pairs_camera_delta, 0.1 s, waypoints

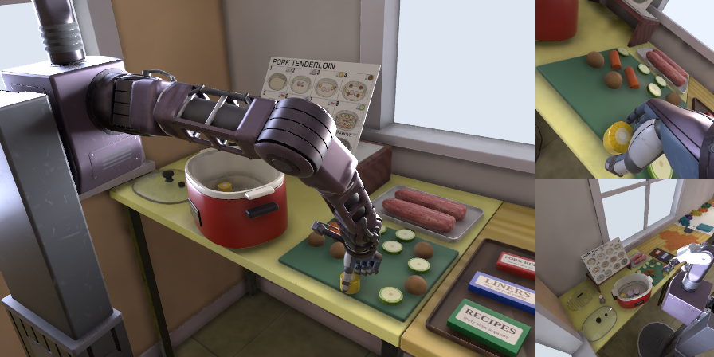R 179 217 899, -15 93 34, 54 -21 81, 35, tips 12 7 104, 12 72 105, 5 36 62, -8 34 56, -18 33 50. Base. Camera 628, -8 -90 -43

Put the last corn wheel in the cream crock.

position x=+0 y=+0 z=+0 rotation rx=+0.1 ry=+0.0 rz=-0.1 grip=-5 thumb thumb_x=+1 thumb_y=+5 thumb_z=+0 index index_x=+1 index_y=-5 index_z=+0 middle middle_x=+0 middle_y=+0 middle_z=+0 little little_x=+0 little_y=+0 little_z=+0
